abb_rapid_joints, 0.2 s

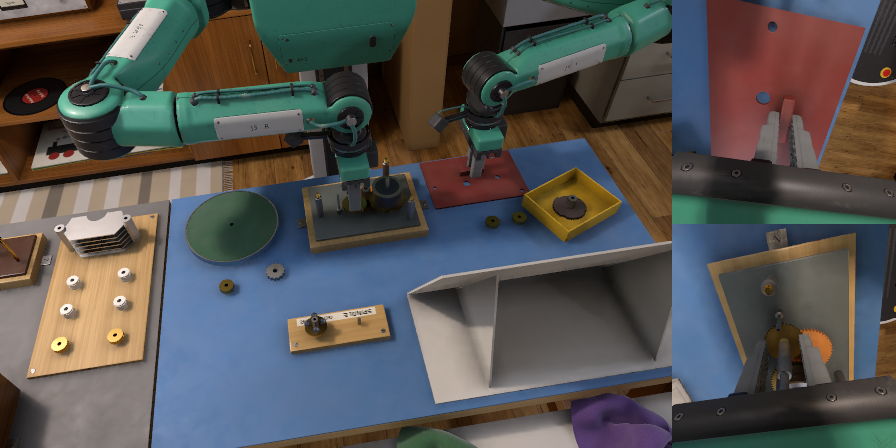R joints 87 23 -92 114 86 -88 0, 465 -17 67, 0 0 -100, -100 -2 0, 32. L joints 75 60 -90 137 76 -87 -12, 386 234 18, 0 0 -100, -100 -2 0, 12. Torso joints 590. Base. Camera 1145 -76 784, -65 2 -76, 12 99 -7
T_ROB_R: MoveAbsJ [87.5,23.0,-92.4,113.6,86.3,-87.8,-0.3], vmax, fine, tool0;
T_ROB_R: g_MoveTo 32.5;
T_ROB_L: MoveAbsJ [75.3,60.3,-89.9,136.6,75.6,-86.7,-11.9], vmax, fine, tool0;
T_ROB_L: g_MoveTo 11.6;
Set_torso [589.8];
Set_base [0.0,0.0,0.0];

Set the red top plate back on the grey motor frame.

T_ROB_R: MoveAbsJ [87.7,23.0,-92.2,113.8,86.6,-88.0,-0.2], vmax, fine, tool0;
T_ROB_L: MoveAbsJ [75.3,60.3,-89.9,136.6,75.7,-86.7,-12.0], vmax, fine, tool0;
T_ROB_L: g_MoveTo 0.0;
